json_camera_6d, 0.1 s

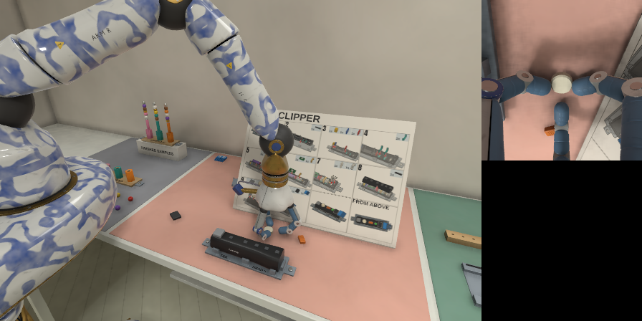R 83 182 680, 3 90 44, 71 -33 62, 27, tips 0 -22 133, 19 10 133, -18 10 133. Base. Camera 467, -2 -90 -44
{"arm": {"position": [0.083, 0.182, 0.680], "rotation": [-0.704, -0.298, 0.645, 0.710, -0.329, 0.623], "gripper": 0.027, "thumb": [0.000, -0.022, 0.133], "index": [0.019, 0.010, 0.133], "middle": [-0.018, 0.010, 0.133]}, "base": [0.000, 0.000, 0.000]}

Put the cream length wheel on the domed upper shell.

{"arm": {"position": [0.083, 0.182, 0.680], "rotation": [-0.704, -0.297, 0.645, 0.710, -0.329, 0.623], "gripper": 0.024, "thumb": [0.000, -0.021, 0.131], "index": [0.016, 0.010, 0.131], "middle": [-0.015, 0.009, 0.131]}, "base": [0.000, 0.000, 0.000]}
